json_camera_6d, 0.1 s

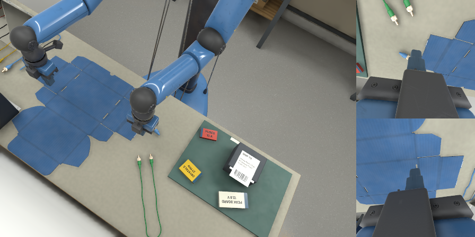R -485 -142 925, -14 43 89, -88 -46 9, 0. L -128 45 889, -13 43 89, -88 -46 9, 0. Base. Camera 1754, 13 -43 -89
{"right": {"position": [-0.485, -0.142, 0.925], "rotation": [-0.450, 0.778, -0.438, -0.883, -0.462, 0.086], "gripper": 0.000}, "left": {"position": [-0.128, 0.045, 0.889], "rotation": [-0.455, 0.774, -0.440, -0.881, -0.464, 0.093], "gripper": 0.000}, "base": [0.000, 0.000, 0.000]}

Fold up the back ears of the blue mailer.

{"right": {"position": [-0.484, -0.141, 0.925], "rotation": [-0.450, 0.779, -0.436, -0.883, -0.462, 0.086], "gripper": 0.000}, "left": {"position": [-0.128, 0.045, 0.889], "rotation": [-0.455, 0.775, -0.439, -0.881, -0.463, 0.096], "gripper": 0.000}, "base": [0.025, -0.018, -0.039]}
